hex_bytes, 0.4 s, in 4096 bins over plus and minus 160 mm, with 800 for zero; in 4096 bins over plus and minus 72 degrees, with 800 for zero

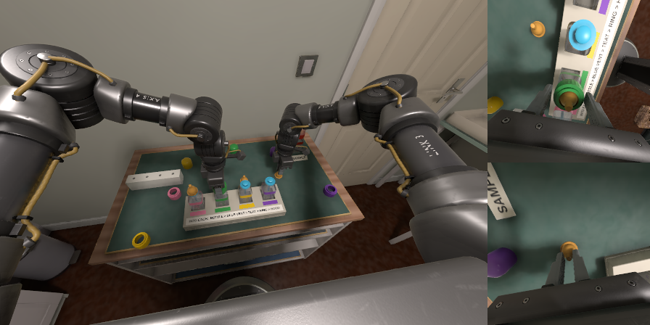R 169 594 481, 0 100 0, 12 0 -99, 16. L -88 495 325, 0 100 0, 13 0 -99, 61. Base. Camera 643, 0 75 67, 100 0 0

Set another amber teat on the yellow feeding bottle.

7FA8097E27FF7FF7F2F148018047E180080080064B800800800
